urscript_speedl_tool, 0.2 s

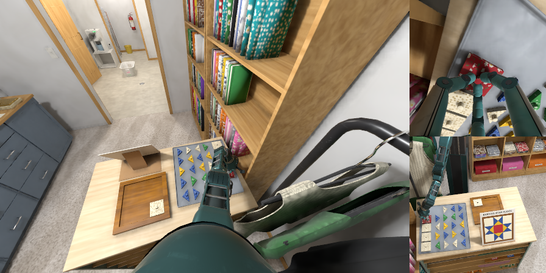R 160 835 472, 0 100 0, -98 0 -21, 12, tips 0 -14 153, 12 7 153, -13 7 153. Base. Camera 1707, 0 72 69, 100 0 0

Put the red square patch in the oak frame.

speedl(in_tool([-0.001, -0.003, -0.034, 0.00, 0.00, 0.00]), a=5)
rq_move(255)
set_thumb([0.000, 0.025, -0.019])
set_index([-0.039, -0.021, -0.026])
set_middle([0.033, -0.018, -0.025])
set_base([0.000, 0.000, 0.00])
